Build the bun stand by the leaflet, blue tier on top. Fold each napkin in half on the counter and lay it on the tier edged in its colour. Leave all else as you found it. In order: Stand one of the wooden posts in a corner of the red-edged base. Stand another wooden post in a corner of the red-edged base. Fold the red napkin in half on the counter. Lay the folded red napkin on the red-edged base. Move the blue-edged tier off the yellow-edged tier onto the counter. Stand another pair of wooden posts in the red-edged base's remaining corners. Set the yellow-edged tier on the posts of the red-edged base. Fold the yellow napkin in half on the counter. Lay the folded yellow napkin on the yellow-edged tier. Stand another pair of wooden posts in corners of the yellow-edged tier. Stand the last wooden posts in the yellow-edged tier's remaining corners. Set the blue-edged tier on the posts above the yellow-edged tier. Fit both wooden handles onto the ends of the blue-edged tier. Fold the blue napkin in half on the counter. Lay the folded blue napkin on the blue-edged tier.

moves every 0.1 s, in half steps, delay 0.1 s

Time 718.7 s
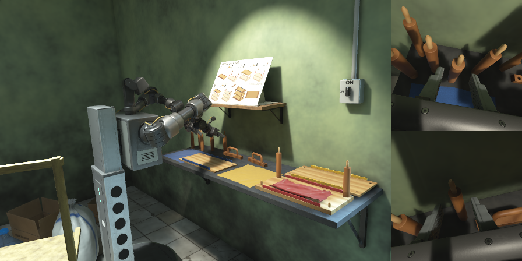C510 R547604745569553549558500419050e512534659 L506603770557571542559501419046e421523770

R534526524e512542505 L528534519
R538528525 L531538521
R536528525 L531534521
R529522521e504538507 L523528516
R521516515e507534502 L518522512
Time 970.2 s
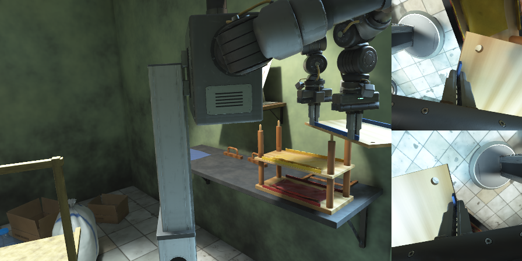C510 R619544455501600500401501487004e630449403 L611544513501600500599500513004e603451572

L498498499499500498500 B500500579
B500500576
B500500572
B500500568
L499496498 B500500563
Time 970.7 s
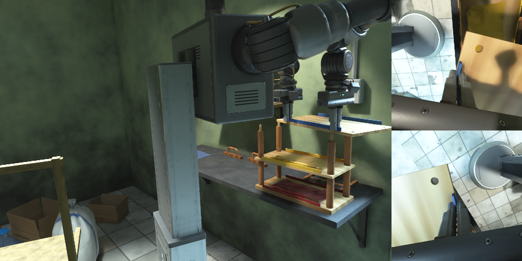C510 R619544485501600500409501459004e644449438 L595544539501600500591499541004e571451593

B500500558
B500500552
B500500546
R501498498 B500500539
L501498498 B500500532
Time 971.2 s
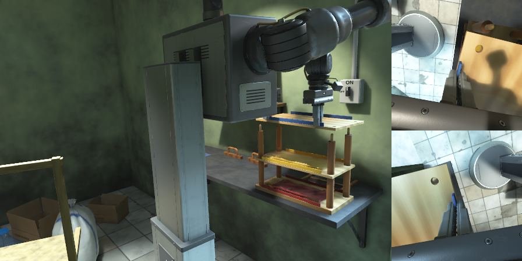C510 R614543505501600500418501442004e648449463 L579544554501600500582499558004e548451602

B500500526
B500500519
B500500512
R501498496 L501498498
hold
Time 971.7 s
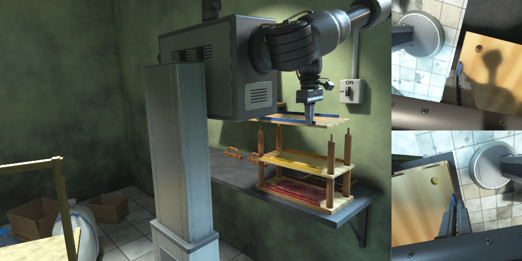C510 R611543513501600500423501436004e648449471 L573544559501600500577499564004e539451604

hold
hold
hold
R498498501
hold
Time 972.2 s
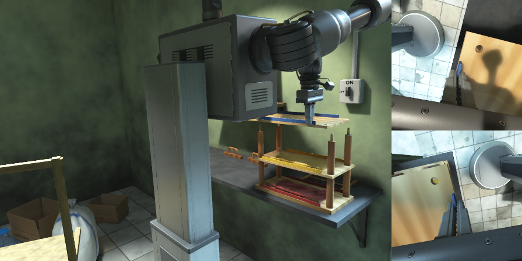C510 R611544512501600500423501437004e648449471 L573544558501600500577499563004e540451604

hold
hold
R504500501 L504500501
R509502504502502499500 L512502505
R519504507 L519504509499502498500
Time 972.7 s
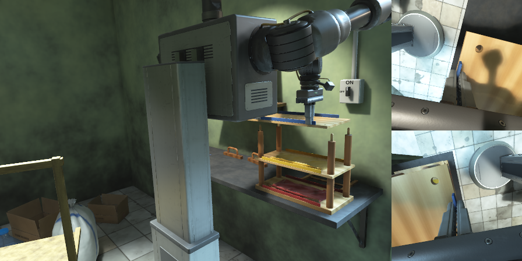C510 R612544513501600500422501437004e648450471 L574544559501600500577500563004e540451603

R523506508 L526506512
R525508510502502499500 L528506513
R525508510 L528506513502502499500
R521508509502502499500 L524506510
R516508506 L517508508
